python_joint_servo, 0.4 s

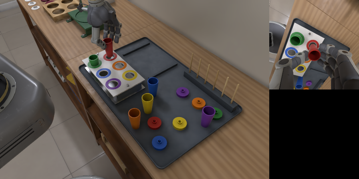R joints -2 50 27 105 -55 36 41, 577 217 147, 10 1 -99, 98 15 10, 36, tips 0 -30 176, 30 25 178, 0 29 179, -30 24 178. Torso joints 937. Camera 50 -412 690, 50 47 -73, 63 -77 -6
arm.servo_j([-0.032, 0.868, 0.478, 1.826, -0.962, 0.630, 0.723])
arm.gripper.move(0.036)
arm.move_thumb(0.000, -0.030, 0.176)
arm.move_index(0.030, 0.025, 0.178)
arm.move_middle(0.000, 0.029, 0.179)
arm.move_ring(-0.030, 0.024, 0.178)
torso.move(0.937)

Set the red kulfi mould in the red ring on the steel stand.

arm.servo_j([-0.063, 0.964, 0.436, 1.771, -0.973, 0.598, 0.737])
arm.gripper.move(0.021)
arm.move_thumb(0.000, -0.023, 0.174)
arm.move_index(0.030, 0.023, 0.177)
arm.move_middle(0.000, 0.021, 0.177)
arm.move_ring(-0.030, 0.022, 0.177)
